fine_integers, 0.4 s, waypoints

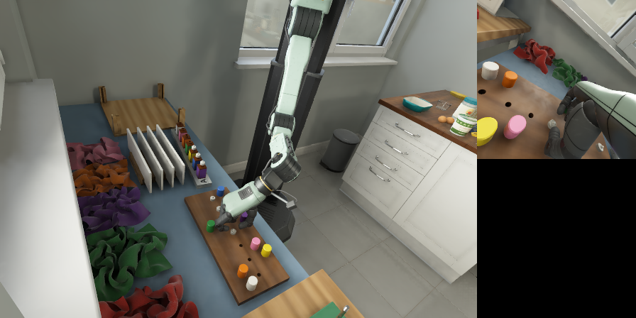R 712 43 34, 3 -4 -100, 66 -75 5, 17, tips 22 31 129, 23 82 130, 8 52 89, -13 49 80. Base. Camera 1262 152 709, -79 -20 -58, -36 92 17
71197,4296,3377,28936,10946,183,1727,2196,3070,12894,2289,8188,13039,834,5226,8917,-1328,4853,7983,0,0,0

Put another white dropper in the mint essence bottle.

71220,4249,1596,28955,10946,374,876,2192,3526,12894,2319,7339,13048,836,5237,8904,-1326,4860,7923,-2,4,-1
